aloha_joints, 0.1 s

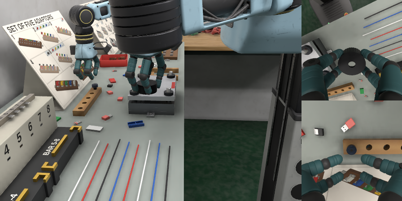R joints 79 29 -91 70 83 -81 -48, 561 -164 54, -1 0 -100, 1 100 0, 28, tips 19 -22 109, 19 23 109, -19 22 109, -19 -23 109. L joints 81 45 -86 134 83 -93 -25, 322 108 135, 1 1 -100, 40 92 1, 32, tips 19 24 130, 19 -24 130, -19 -24 130, -19 24 130. Torso joints 738. Base. Camera 239 819 392, 10 -92 -39, -100 -10 -2
[1.414, 0.783, -1.503, 2.338, 1.452, -1.624, -0.434, 0.28, 0.019, 0.024, 0.130, 0.019, -0.024, 0.130, -0.019, -0.024, 0.130, -0.019, 0.024, 0.130, 1.376, 0.507, -1.584, 1.229, 1.451, -1.417, -0.833, 0.25, 0.019, -0.022, 0.109, 0.019, 0.023, 0.109, -0.019, 0.022, 0.109, -0.019, -0.023, 0.109, 0.738, 0.000, 0.000, 0.000]

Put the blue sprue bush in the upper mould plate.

[1.415, 0.783, -1.502, 2.339, 1.453, -1.624, -0.434, 0.15, 0.018, 0.001, 0.121, 0.022, 0.014, 0.109, -0.016, 0.015, 0.108, -0.016, -0.015, 0.109, 1.359, 0.498, -1.587, 1.215, 1.441, -1.396, -0.835, 0.25, 0.019, -0.022, 0.109, 0.019, 0.022, 0.109, -0.019, 0.022, 0.109, -0.019, -0.023, 0.109, 0.739, 0.000, 0.000, 0.000]
